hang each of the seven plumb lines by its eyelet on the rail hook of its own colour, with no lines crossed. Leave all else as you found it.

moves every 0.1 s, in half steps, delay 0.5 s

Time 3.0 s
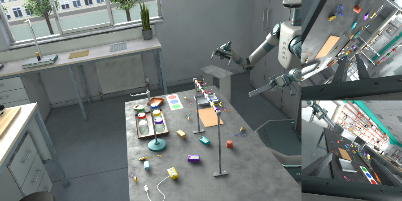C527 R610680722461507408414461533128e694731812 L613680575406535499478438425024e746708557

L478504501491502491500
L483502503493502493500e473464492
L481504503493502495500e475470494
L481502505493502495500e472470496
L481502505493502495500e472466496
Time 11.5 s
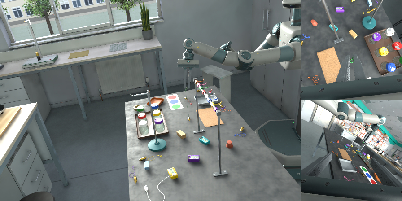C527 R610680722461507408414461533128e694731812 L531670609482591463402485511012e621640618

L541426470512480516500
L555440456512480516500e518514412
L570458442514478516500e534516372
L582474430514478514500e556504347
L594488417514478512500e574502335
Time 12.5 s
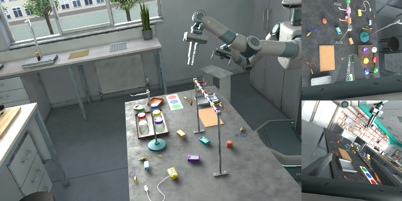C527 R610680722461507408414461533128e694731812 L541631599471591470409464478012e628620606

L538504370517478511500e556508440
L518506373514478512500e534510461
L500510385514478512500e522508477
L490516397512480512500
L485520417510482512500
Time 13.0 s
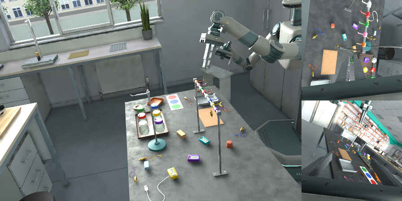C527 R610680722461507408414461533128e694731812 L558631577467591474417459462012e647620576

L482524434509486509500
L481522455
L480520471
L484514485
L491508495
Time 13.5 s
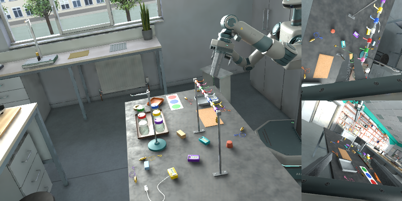C527 R610680722461507408414461533128e694731812 L561634552464591480427459446012e655621567

hold
hold
L502498502500498500500
hold
hold
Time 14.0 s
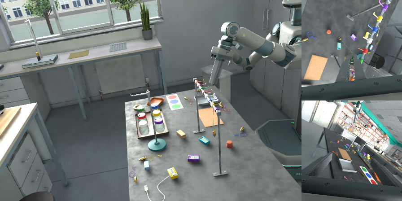C527 R610680722461507408414461533128e694731812 L557638542462591482432459439012e654622567

L504496503
hold
hold
L506494503
hold
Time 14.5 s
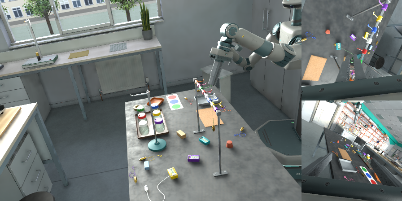C527 R610680722461507408414461533128e694731812 L556639542462590481432459439012e654623568

hold
hold
L504496503
hold
hold
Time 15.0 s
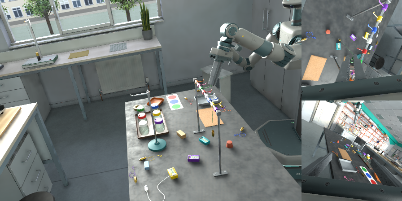C527 R610680722461507408414461533128e694731812 L556639542462590481432459439012e654622568

hold
L500502502
L494508501
L492512501
L490514500
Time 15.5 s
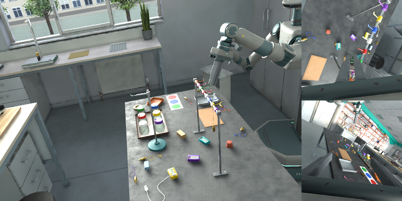C527 R610680722461507408414461533128e694731812 L557639542462590481432459439012e654622568

L490512500
L490512500
L494508501
hold
hold
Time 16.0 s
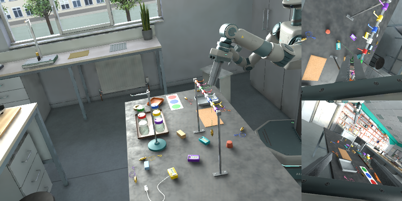C527 R610680722461507408414461533128e694731812 L556640542462591481432459439012e653623568

hold
hold
hold
hold
hold
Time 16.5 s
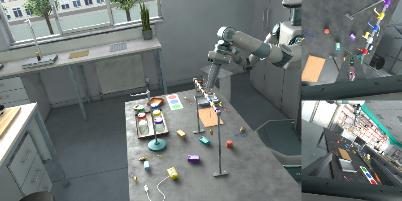C527 R610680722461507408414461533128e694731812 L553643541462591481432459439012e652624569

hold
hold
hold
hold
hold
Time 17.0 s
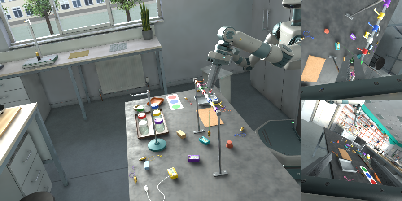C527 R610680722461507408414461533128e694731812 L553643541462590481432459439012e652624569

hold
hold
hold
hold
hold
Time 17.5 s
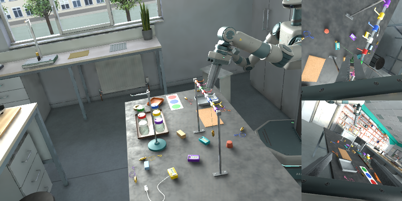C527 R610680722461507408414461533128e694731812 L553643541462590481432459439012e652624569

hold
hold
hold
hold
hold
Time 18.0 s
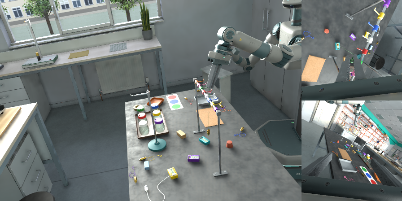C527 R610680722461507408414461533128e694731812 L553643541462590481432459439012e652624569

hold
hold
hold
hold
hold
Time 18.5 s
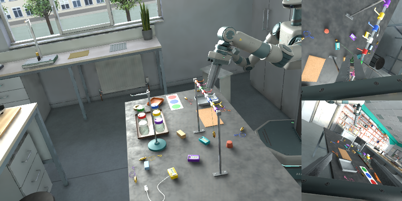C527 R610680722461507408414461533128e694731812 L553643541462590481432459439012e652624569

hold
hold
hold
hold
hold
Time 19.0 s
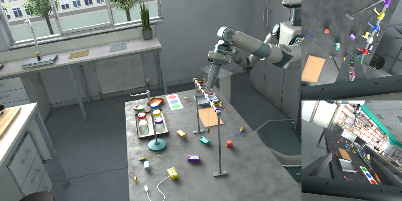C527 R610680722461507408414461533128e694731812 L553643541462590481432459439012e652624569

hold
hold
hold
hold
hold
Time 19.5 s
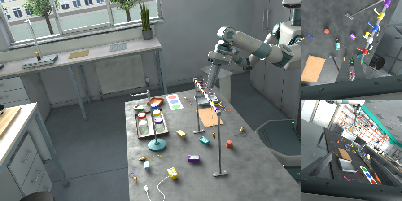C527 R610680722461507408414461533128e694731812 L553643541462590481432459439012e652624569

hold
hold
hold
hold
hold
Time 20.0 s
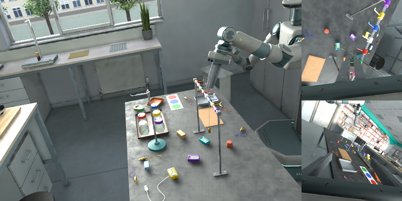C527 R610680722461507408414461533128e694731812 L553643541462590481432459439012e652624569

hold
hold
hold
hold
hold
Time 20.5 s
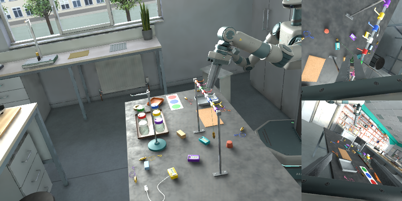C527 R610680722461507408414461533128e694731812 L553643541462590481432459439012e652624569

hold
hold
hold
hold
hold
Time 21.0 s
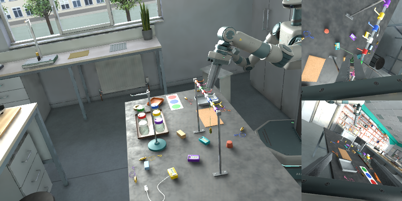C527 R610680722461507408414461533128e694731812 L553643541462590481432459439012e652624569

hold
hold
hold
hold
hold
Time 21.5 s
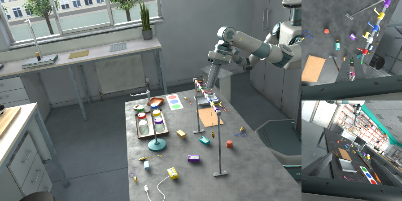C527 R610680722461507408414461533128e694731812 L553643541462590481432459439012e652624569

hold
hold
hold
hold
hold
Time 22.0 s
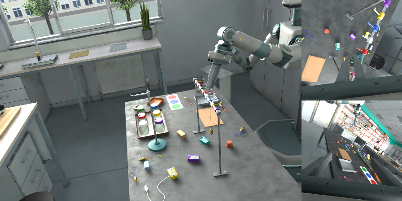C527 R610680722461507408414461533128e694731812 L553643541462590481432459439012e652624569

hold
hold
hold
hold
hold
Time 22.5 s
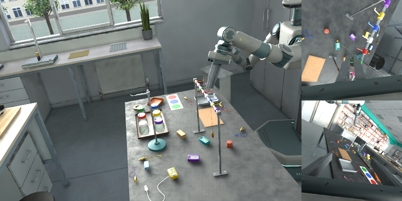C527 R610680722461507408414461533128e694731812 L553643541462590481432459439012e652624569

hold
hold
hold
hold
hold
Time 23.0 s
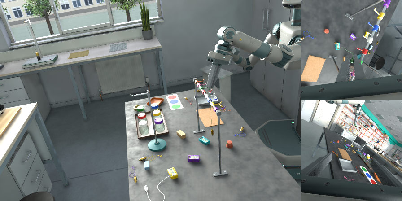C527 R610680722461507408414461533128e694731812 L553643541462590481432459439012e652624569

hold
hold
hold
hold
hold
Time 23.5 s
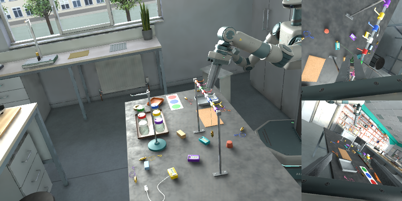C527 R610680722461507408414461533128e694731812 L553643541462590481432459439012e652624569

hold
hold
hold
hold
hold
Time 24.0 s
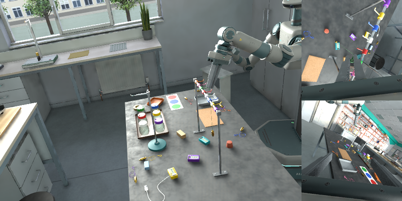C527 R610680722461507408414461533128e694731812 L553643541462590481432459439012e652624569

hold
hold
hold
hold
L504498503500500500512
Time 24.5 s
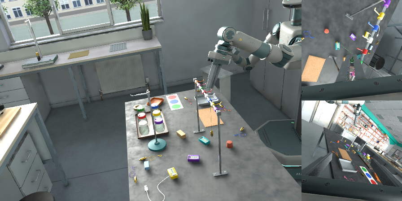C527 R610680722461507408414461533128e694731812 L553643541462590481432459439012e652624569

hold
hold
hold
L504496503
L506492503
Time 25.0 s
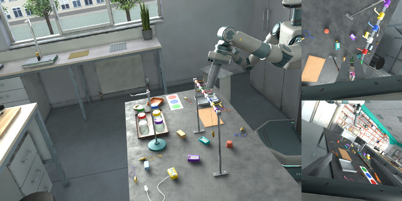C527 R610680722461507408414461533128e694731812 L553643541462590481432459439012e652624569

L510488503
L522482503
L533480507500502500500
L549484514496512499500
L557494525492524497500
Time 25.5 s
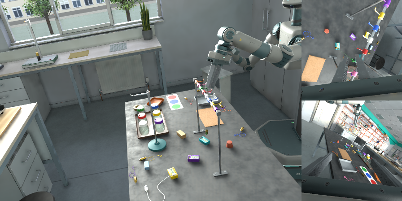C527 R610680722461507408414461533128e694731812 L553643541462591481432459439024e652624569

L563516540487542492500
L560538556485556490500e554538450
L554562571482566487500e556544452
L548580582482572487500
L543588590482574487500
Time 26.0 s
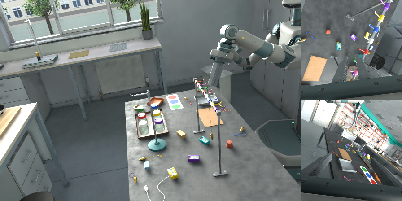C527 R610680722461507408414461533128e694731812 L557641542462590482431459440024e655624566

L541592591482574487500
L540594593481574489500
L540594593481574491500
L540594593483574493500
L540594593483574493500
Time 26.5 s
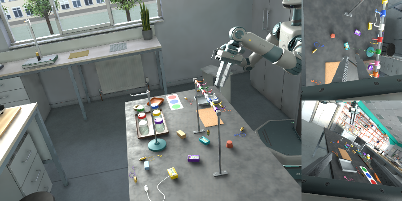C527 R610680722461507408414461533128e694731812 L568649553461591485413458474024e667633555

L540594593481574493500
L540594593481574495500
L541594591481574495500e520518491
L541592589482572497500e515514492
L541592591482572497500
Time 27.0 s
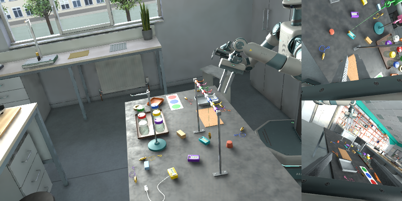C527 R610680722461507408414461533128e694731812 L576668570461592491410464526024e675641549

L541592591482572499500
L541592591482574499500
L539592591482574501500
L539592589481572503500
L539590589481572503500
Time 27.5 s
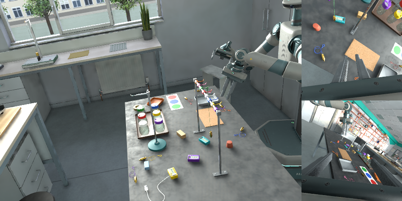C527 R610680722461507408414461533128e694731812 L584687588461592498435474571024e680646546

L538582583481572505500
L533572574481570505500
L526556557485562506500
L518540541487548504500
L512522524493530503500
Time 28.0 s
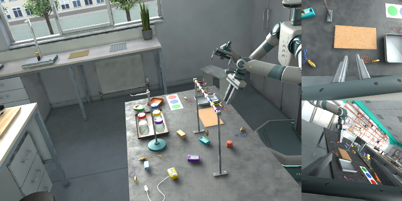C527 R610680722461507408414461533128e694731812 L591706606462592505478486597024e680650546

hold
hold
L502498500500502500500
L502498500
hold
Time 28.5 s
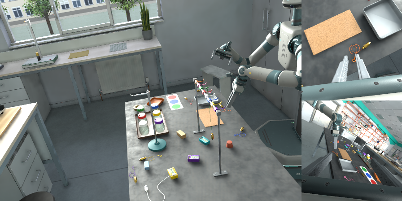C527 R610680722461507408414461533128e694731812 L597721620462592511524498597024e677654548

hold
hold
hold
L500498502
hold
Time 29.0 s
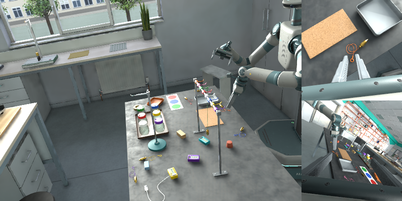C527 R610680722461507408414461533128e694731812 L598722621463592512530500595024e677654548

hold
hold
hold
L502498500
hold
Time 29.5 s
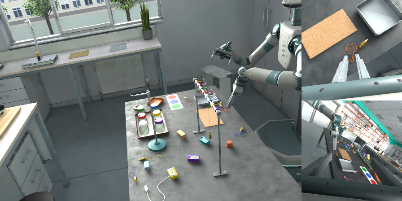C527 R610680722461507408414461533128e694731812 L597722621463592512530500595024e677654548

hold
L500514500
L500528500e493502503
L500536500
L500532500
